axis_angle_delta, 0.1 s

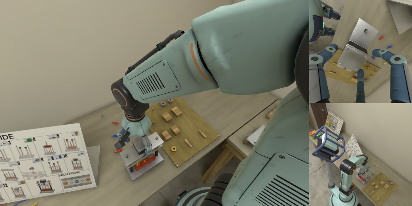R 293 70 203, 2 0 -100, 100 1 2, 85, tips 0 -68 147, 36 21 146, -36 21 147. Base. Camera 38 167 696, 56 -37 -74, -55 -84 0

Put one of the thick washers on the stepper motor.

position: 0.0 0.0 1.6; gripper: 8.4; thumb: 0.0 0.0 0.0; index: 0.0 0.0 0.0; middle: 0.0 0.0 0.0
